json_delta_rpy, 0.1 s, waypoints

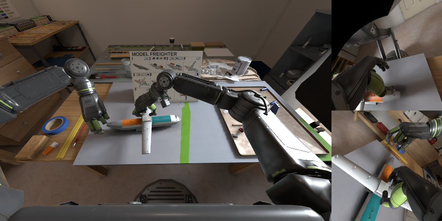R 438 98 98, 0 0 -100, -13 99 0, 16, tips 17 25 107, 17 69 107, 6 43 73, -10 40 65, -21 39 59. L 364 286 135, -1 1 -100, 90 43 0, 55, tips 15 -11 124, 23 -82 125, 6 -82 125, -10 -41 66, -22 -39 60. Base. Head 0 49. Camera 100 2 535, 65 0 -76, 0 -100 0

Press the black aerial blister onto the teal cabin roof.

{"right": {"position": {"x": -0.7, "y": 0.6, "z": 13.2}, "rotation": {"roll": -0.5, "pitch": 0.1, "yaw": -0.1}, "grip": 0.22, "thumb": {"thumb_x": -0.5, "thumb_y": -3.2, "thumb_z": 0.0}, "index": {"index_x": -0.8, "index_y": 2.5, "index_z": 0.2}, "middle": {"middle_x": 0.0, "middle_y": 0.0, "middle_z": 1.1}, "ring": {"ring_x": 0.0, "ring_y": 0.1, "ring_z": 0.1}, "little": {"little_x": 0.2, "little_y": 0.1, "little_z": 0.1}}, "left": {"position": {"x": -0.3, "y": 0.4, "z": 0.0}, "rotation": {"roll": 0.7, "pitch": 0.3, "yaw": -0.1}, "grip": 0.59, "thumb": {"thumb_x": 0.1, "thumb_y": 0.8, "thumb_z": 0.0}, "index": {"index_x": 0.0, "index_y": 0.2, "index_z": 0.0}, "middle": {"middle_x": 0.0, "middle_y": -0.8, "middle_z": 0.0}, "ring": {"ring_x": 0.0, "ring_y": 0.0, "ring_z": 0.1}, "little": {"little_x": 0.6, "little_y": -0.1, "little_z": -0.8}}, "base": {"forward": -0.1, "left": -0.1, "turn_left": 0.0}, "head": {"pan": -0.4, "tilt": 0.0}}
